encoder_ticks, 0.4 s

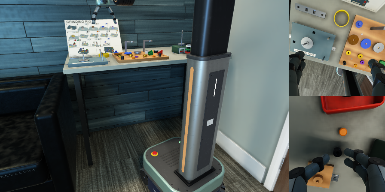R joints 14 33 55 -147 75 71, 442 -523 893, 0 0 -100, -1 100 0, 29, tips 0 -24 145, 12 22 146, -12 22 146. L joints 31 0 84 0 -115 90, 563 239 1105, 0 0 -100, 0 -100 0, 126, tips 0 75 145, 12 -74 147, -12 -74 147. Torso joints 941. Base. Camera -677 709 1124, 78 -49 -39, -53 -85 -1
2206,2423,2679,380,2900,2852,29,0,-24,145,12,22,146,-12,22,146,2403,2051,3008,2050,736,3071,126,0,75,145,12,-74,147,-12,-74,147,941,0,0,2048

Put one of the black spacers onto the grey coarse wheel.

2239,2400,2593,359,2849,2821,29,0,-23,145,12,22,146,-12,22,147,2402,2051,3009,2050,735,3071,126,0,75,145,12,-74,147,-12,-74,147,941,0,0,2048
